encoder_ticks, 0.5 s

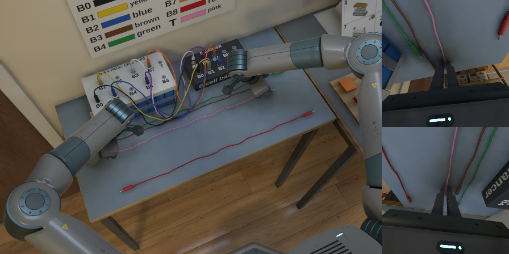R joints 114 23 -127 92 -83 90 -29, 650 -274 17, 0 -50 -86, 100 -1 0, 9. L joints 113 34 -125 96 -93 90 -40, 652 357 16, 5 50 -87, -99 11 0, 9. Torso joints 570. Base. Camera 120 213 1101, 42 -16 -89, -40 -92 -3
3343,2311,600,3093,1105,3067,1713,9,3334,2439,626,3144,994,3075,1594,9,570,0,0,2048

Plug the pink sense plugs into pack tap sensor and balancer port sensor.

3367,2340,622,3108,1119,3055,1738,0,3358,2462,653,3155,1018,3071,1627,0,570,0,0,2048
